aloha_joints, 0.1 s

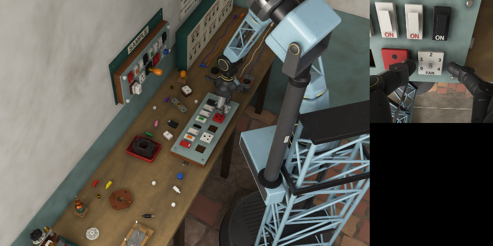R joints -27 21 1 137 -1 22 71, 440 201 867, 0 0 -100, 75 -67 0, 51, tips 0 -38 175, 30 117 163, 0 37 178, -30 117 163. Torso joints 462. Camera -799 734 2347, 61 -17 -77, -26 -97 1
[-0.473, 0.367, 0.018, 2.395, -0.026, 0.381, 1.241, 0.34, 0.000, -0.038, 0.175, 0.030, 0.117, 0.163, 0.000, 0.037, 0.178, -0.030, 0.117, 0.163, 0.462]

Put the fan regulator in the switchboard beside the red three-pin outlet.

[-0.443, 0.353, 0.049, 2.393, -0.053, 0.399, 1.266, 0.37, 0.000, -0.043, 0.176, 0.030, 0.124, 0.157, 0.000, 0.037, 0.178, -0.030, 0.124, 0.158, 0.462]
